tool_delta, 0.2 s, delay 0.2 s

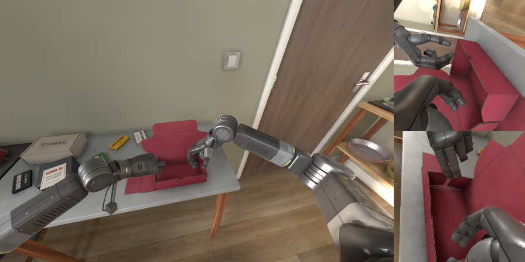R 14 494 376, 9 99 -11, -89 13 44, 22, tips 15 28 124, 23 65 125, 7 65 125, -10 40 66, -21 39 60. L -175 498 366, -3 76 65, -98 10 -16, 42, tips 15 -18 124, 24 -75 125, 7 -75 125, -10 -40 66, -21 -39 60. Base. Head -14 37. Camera 1390, 1 63 77, 100 -1 0

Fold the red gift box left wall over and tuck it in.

R512508500504514530501t500499500i500500500m500500500r500500500l500500500 L500500500500500500499t500499500i500501500m500501500r500499500l500500500 B500500500
